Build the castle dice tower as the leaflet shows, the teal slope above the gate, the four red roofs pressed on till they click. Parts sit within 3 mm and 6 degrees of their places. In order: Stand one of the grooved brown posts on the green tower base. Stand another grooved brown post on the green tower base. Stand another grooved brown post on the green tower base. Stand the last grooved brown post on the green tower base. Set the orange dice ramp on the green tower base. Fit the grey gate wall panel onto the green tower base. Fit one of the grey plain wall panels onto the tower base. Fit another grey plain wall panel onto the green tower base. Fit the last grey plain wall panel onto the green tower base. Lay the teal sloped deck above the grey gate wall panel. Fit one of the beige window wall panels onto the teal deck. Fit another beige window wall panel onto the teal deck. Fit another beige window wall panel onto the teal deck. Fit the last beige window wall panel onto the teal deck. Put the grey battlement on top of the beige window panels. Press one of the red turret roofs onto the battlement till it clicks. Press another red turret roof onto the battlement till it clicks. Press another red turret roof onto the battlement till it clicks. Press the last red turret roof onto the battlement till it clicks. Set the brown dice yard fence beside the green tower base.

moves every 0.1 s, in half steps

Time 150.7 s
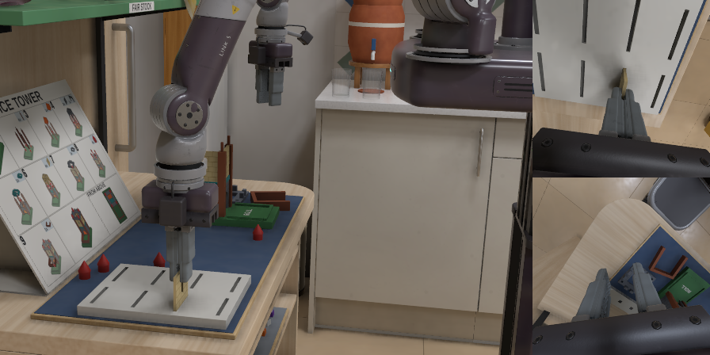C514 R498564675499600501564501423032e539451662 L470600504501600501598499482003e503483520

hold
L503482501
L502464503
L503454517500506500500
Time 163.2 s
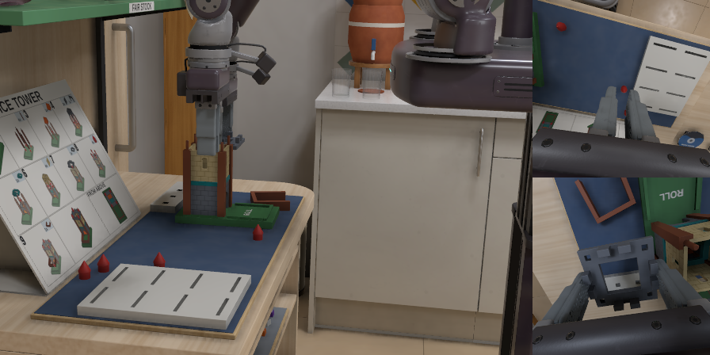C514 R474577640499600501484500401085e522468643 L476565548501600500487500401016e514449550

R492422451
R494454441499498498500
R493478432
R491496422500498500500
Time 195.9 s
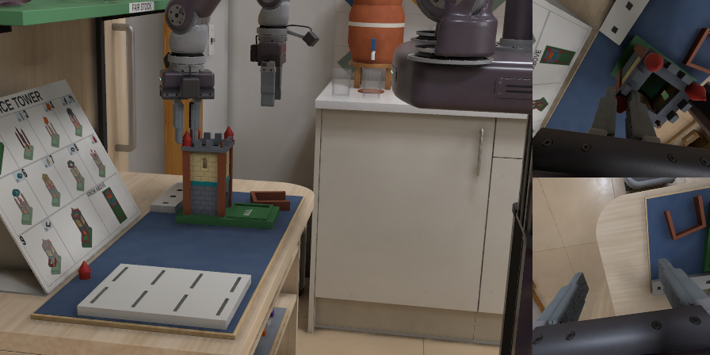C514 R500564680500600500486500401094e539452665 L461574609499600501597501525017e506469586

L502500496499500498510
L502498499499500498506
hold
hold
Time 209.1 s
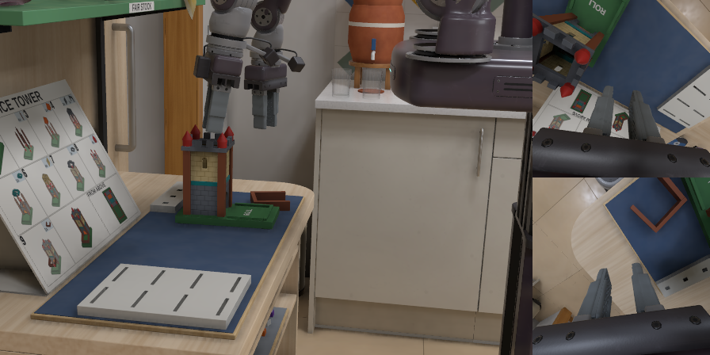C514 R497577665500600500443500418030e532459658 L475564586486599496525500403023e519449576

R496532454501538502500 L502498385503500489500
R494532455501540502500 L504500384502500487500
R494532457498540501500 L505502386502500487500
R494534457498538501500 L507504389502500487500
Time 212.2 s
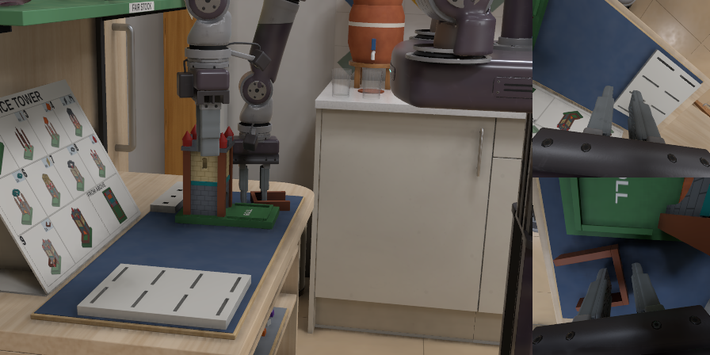C514 R492610637500600500401500489030e520488640 L476565548501600500525500403023e513449550

R501498502500500500470
hold
hold
hold
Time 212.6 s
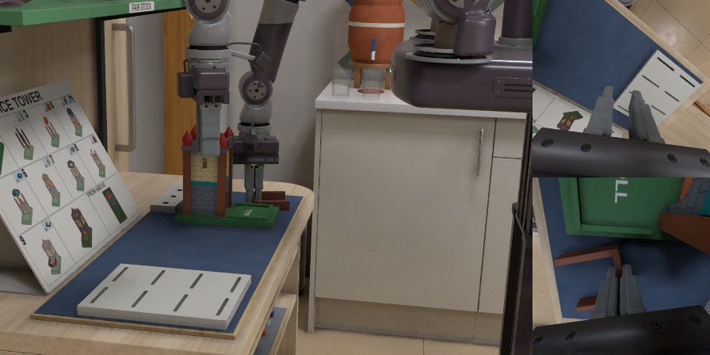C514 R491610637500600500401500489007e520488640 L476565548501600500525500403023e513449550

hold
hold
R505480497500498500500
R510464494500494500500
R520460483500484500500
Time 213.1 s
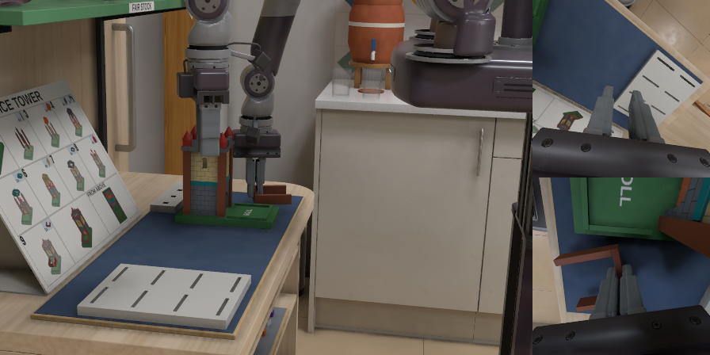C514 R493605636499600500401499486007e521485640 L476565548501600500525500403023e513449550

R532466475500476500500
R534476471500472500500
R531482473499468498500
R524488477499464498500
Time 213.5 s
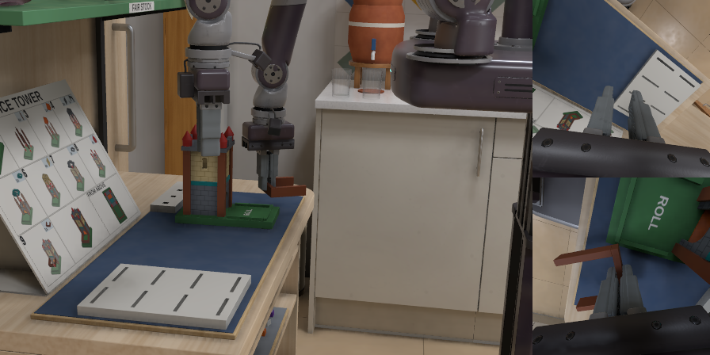C514 R499600630500600500406500465007e524479636 L476565548501600500525500403023e513449550

R518490483500462500500
R515492486500462500500
R514492487500462500500
R512494488500460500500
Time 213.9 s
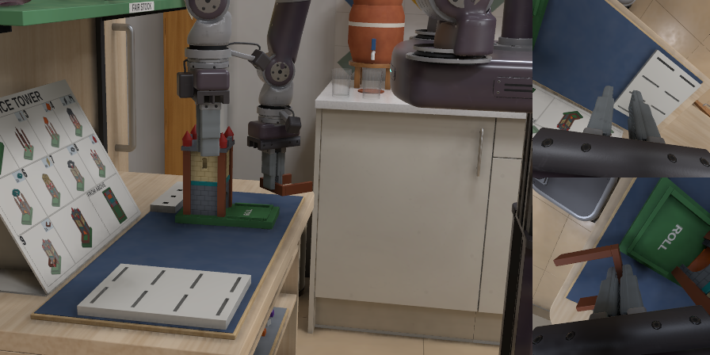C514 R501599627499600500420500440007e526477633 L476565548501600500525500403023e513449550

R510496489499460498500
R508496490499462498500
R507494492500462500500
R507494492500460500500 L503498501
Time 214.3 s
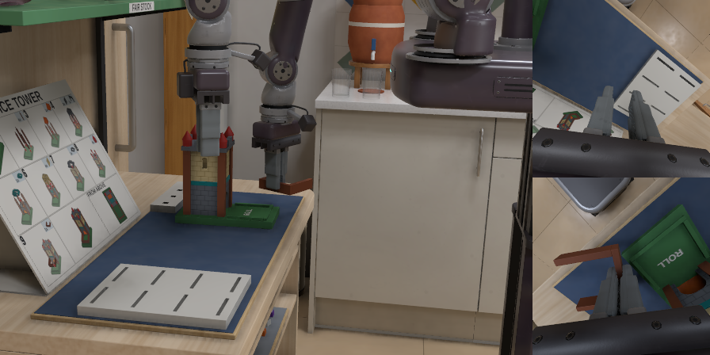C514 R502598625500600500437500422007e527476632 L476565548501600500525500403023e513449550

R507496492500460500500
R507496492500460500500
R508496493500462500500
R508496493500462500500
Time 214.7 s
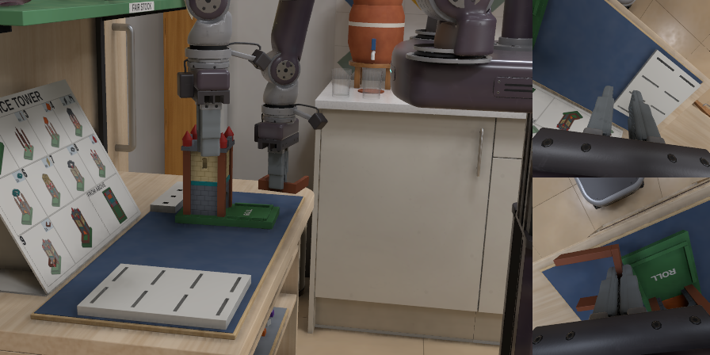C514 R503598623500600500462500407007e527475630 L476565548501600500525500403023e513449550

R506496494500460500500
R505496493500460500500
R505498493500462500500
R506498494500462500500
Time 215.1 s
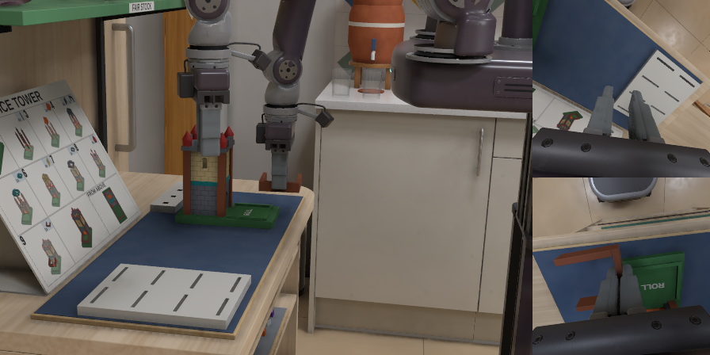C514 R504598621500600501493501400007e528475629 L476565548501600500525500403023e513449550

R506498494500460500500
R504496495500460500500
R504496495500462500500
R503496494500462500500
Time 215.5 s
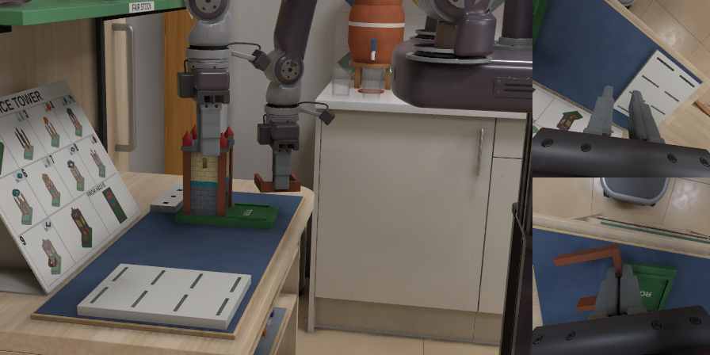C514 R505597620500600501519501402007e528474628 L476565548501600500525500403023e513449550

R505498493500462500500
R506498494500460500500
R504498495500460500500
R503498494500462500500
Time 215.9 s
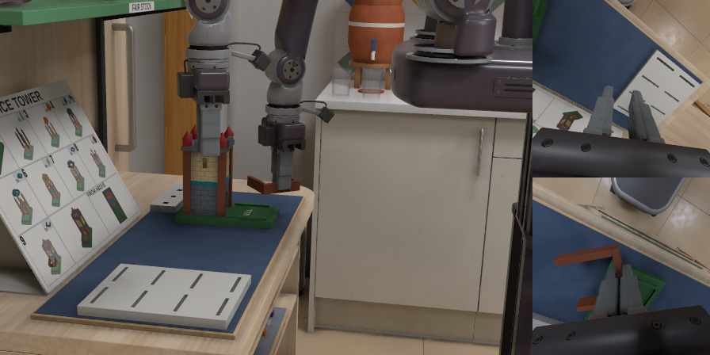C514 R505597619500600501549501413007e528474626 L476565548501600500525500403023e513449550

R503498494500462500500
R503498494498460501500
R503498494498460501500
R503498494500462500500
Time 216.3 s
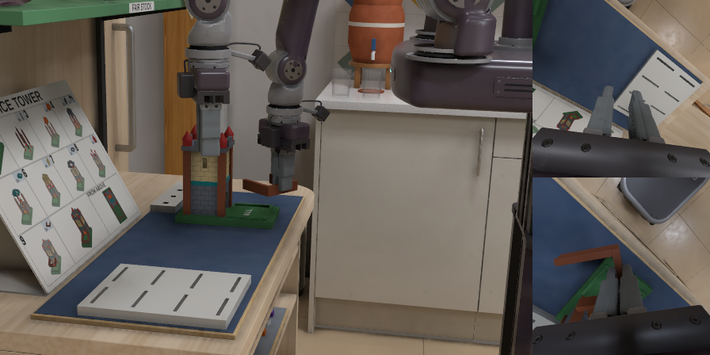C514 R505597617499600500572501430007e529474625 L476565548501600500525500403023e513449550

R502498492500460500500
R500498493500460500500
R500498493500462500500
R499500491500462500500
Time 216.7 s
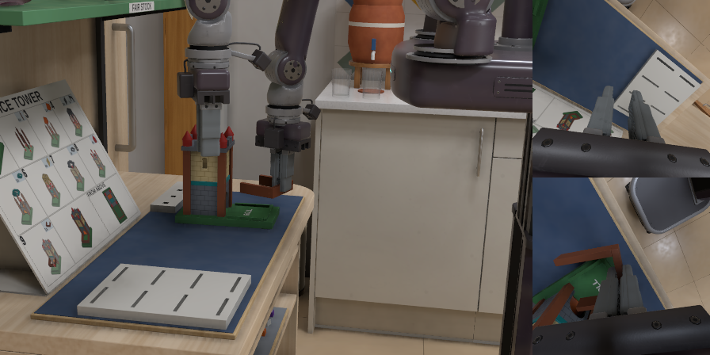C514 R505597615499600501588501453007e529474624 L476565548501600500525500403023e513449550

R497500490500462500500
R495502491500464500500
R490502492500468500500
R484506488498474501500
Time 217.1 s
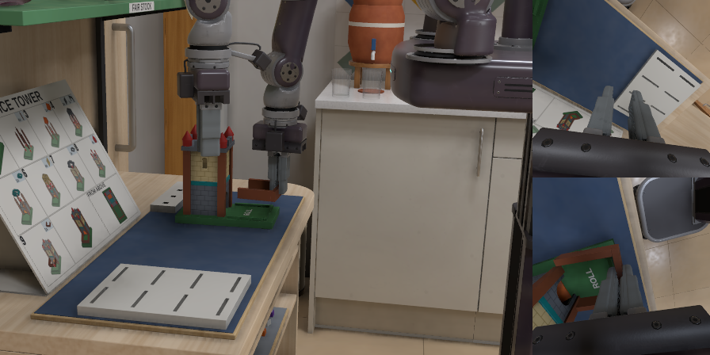C514 R503598613500600501597501477007e528475623 L476565548501600500525500403023e513449550

R481510488498482501500
R480518489501486502500
R482522489501490502500
R490516494500494500500
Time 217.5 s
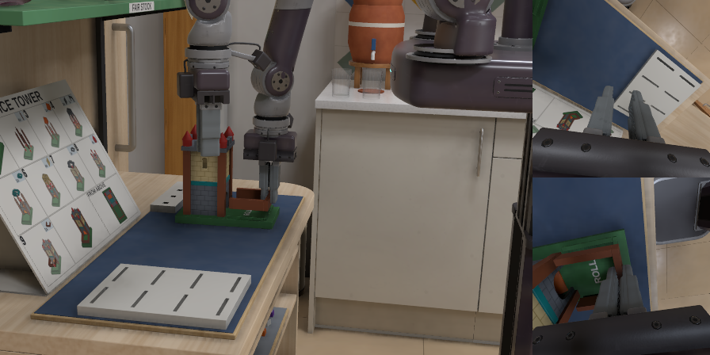C514 R499601610499600501599501485007e526480621 L476565548501600500525500403023e513449550

R497504499498498501500
hold
hold
hold
R503498501
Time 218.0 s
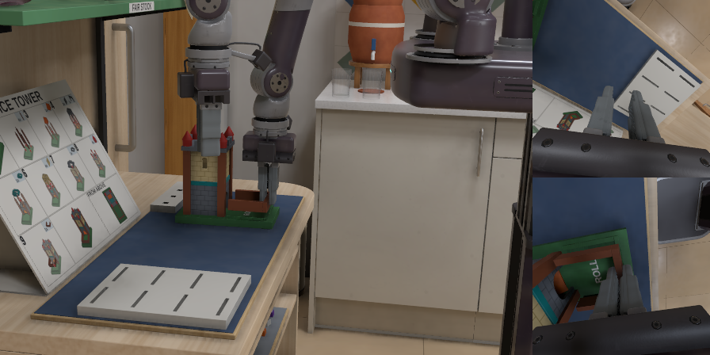C514 R499602610499600500599501486007e525481621 L476565548501600500525500403023e513449550

R501498502
R498500504
R495502503
R495504503
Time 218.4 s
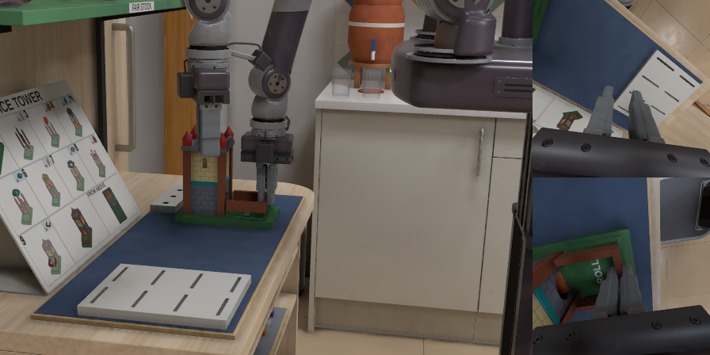C514 R498602610499600500599501486007e525481621 L476565548501600500525500403023e513449550

R498506504500498500500
R499508503
R501510502500500500500
R503510501
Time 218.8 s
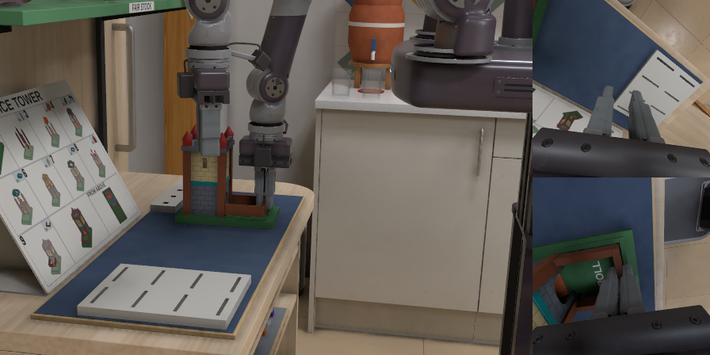C514 R497605611499600501599501487007e524483621 L476565548501600500525500403023e513449550

R503506501
hold
hold
R503500501500500500513
hold
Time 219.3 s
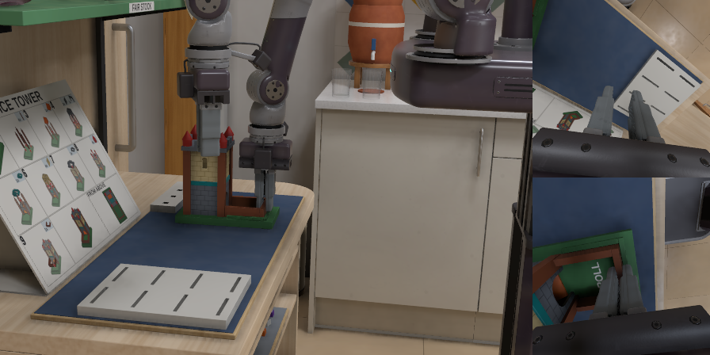C514 R497605611500600501599501487007e524484621 L476565548501600500525500403023e513449550

hold
hold
R502498503
hold
hold
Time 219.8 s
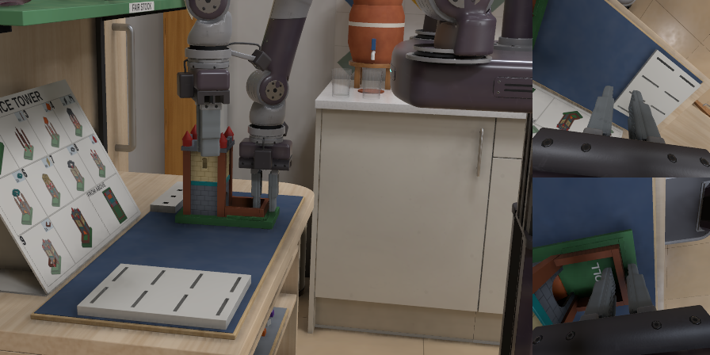C514 R497605611500600501599500487020e524484621 L476565548501600500525500403023e513449550

R503498501
hold
R503496501
R502484503
R503470510500502500500
R506460526500508500500
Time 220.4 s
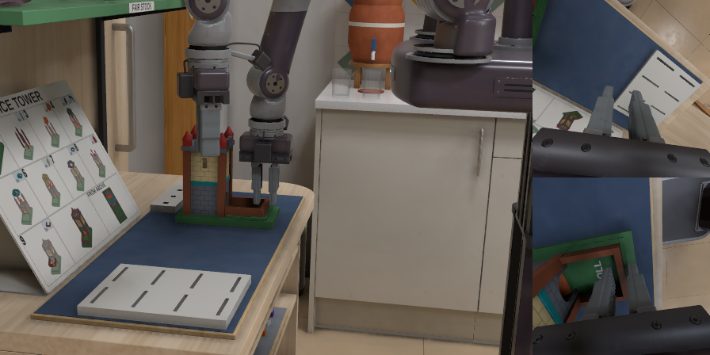C514 R498602612500600501599500486020e525482622 L476565548501600500525500403023e513449550

R512460549500514500500
R515456570500520500500
R517454585500524500500
R513450590500528500500
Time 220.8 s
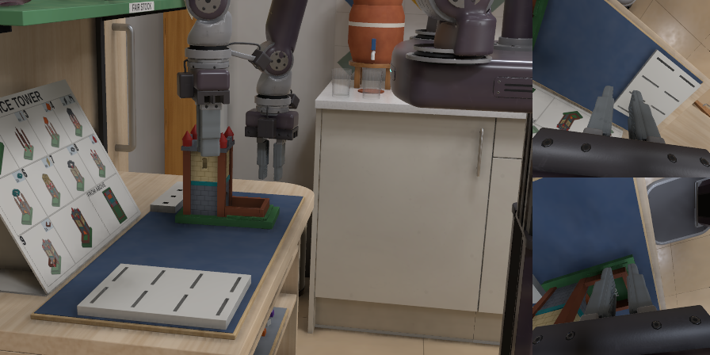C514 R500592627499600500596501471020e526472631 L476565548501600500525500403023e513449550

R510448592500528500500e517456564
R505448592502530499500e521458564
R502448594502532499500e524462565
R499448593502532499500e523464559
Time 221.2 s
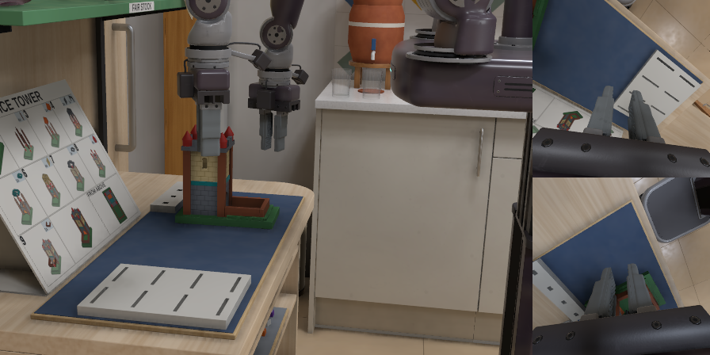C514 R501582646499600500587501451020e531463645 L476565548501600500525500403023e513449550

R495446591502532499500e521464555 Le499500498
R495446591502532499500
R497448590502532499500
R497450585502530499500
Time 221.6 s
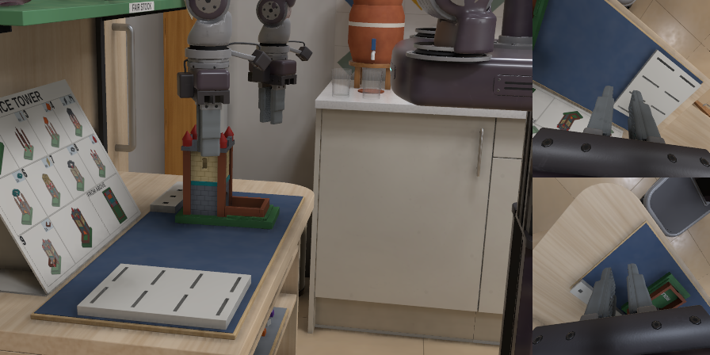C514 R500572662499600500575500434020e536455656 L476565548501600500525500403023e513449550

R495454579502526499500
R496464560502520499500
R498474540500514500500
R499486519500508500500
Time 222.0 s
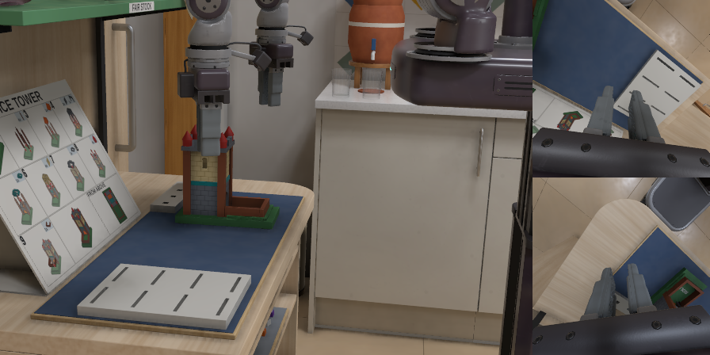C514 R499564675500600500564500423020e539452662 L476565548501600500525500403023e513449550

hold
hold
hold
hold
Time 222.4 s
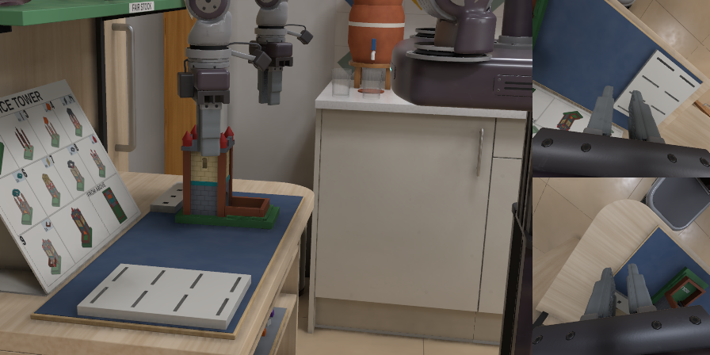C514 R499564675500600500564500423020e539451662 L476565548501600500525500403023e513449550

hold
hold
hold
R503498501
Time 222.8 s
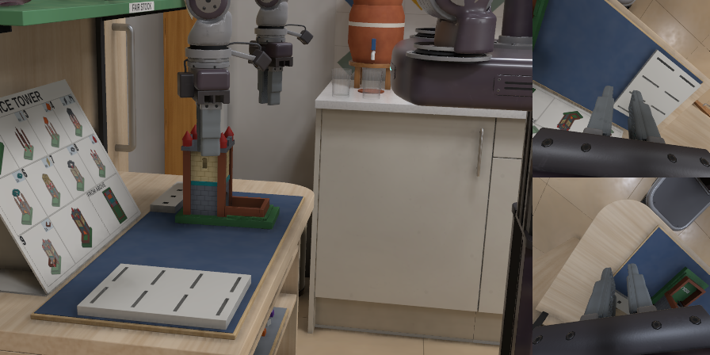C514 R499564675500600500564500423020e539451662 L476565548501600500525500403023e513449550

hold
